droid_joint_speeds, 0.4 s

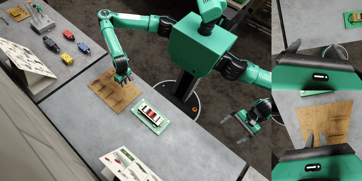R joints 93 55 -94 120 -87 83 -28, 496 -218 83, 1 10 -99, 100 5 1, 22. L joints 99 113 -78 140 -83 75 11, 359 439 196, 49 -15 -86, -31 -95 0, 110. Torso joints 598. Base. Camera 917 256 1084, -38 -33 -86, -69 72 2

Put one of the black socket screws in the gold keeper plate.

[-0.01, 0.49, 0.00, 0.00, -0.07, 0.15, -0.51, 0.80, 0.00, 0.00, 0.00, 0.00, 0.00, 0.00, 0.00, 0.00, -0.001, 0.000, 0.000, 0.000]
